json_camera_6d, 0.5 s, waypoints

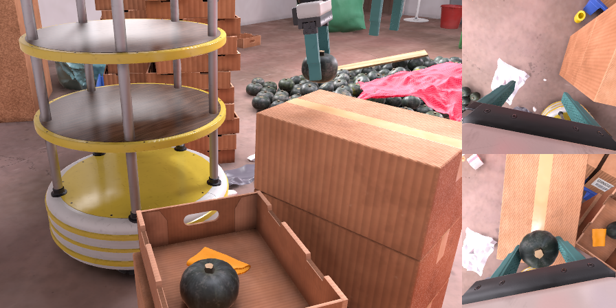R 194 -183 981, 16 92 35, -40 38 -84, 78. L 420 -344 1237, -1 91 42, -69 30 -66, 110. Camera 898, 0 -91 -41
{"right": {"position": [0.194, -0.183, 0.981], "rotation": [0.905, 0.008, -0.426, -0.397, 0.380, -0.835], "gripper": 0.078}, "left": {"position": [0.420, -0.344, 1.237], "rotation": [0.728, 0.289, -0.621, -0.685, 0.299, -0.664], "gripper": 0.110}}

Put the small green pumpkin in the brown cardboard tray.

{"right": {"position": [0.096, -0.115, 0.888], "rotation": [0.858, 0.048, -0.511, -0.493, 0.358, -0.793], "gripper": 0.068}, "left": {"position": [0.420, -0.344, 1.236], "rotation": [0.728, 0.288, -0.622, -0.685, 0.300, -0.663], "gripper": 0.110}}
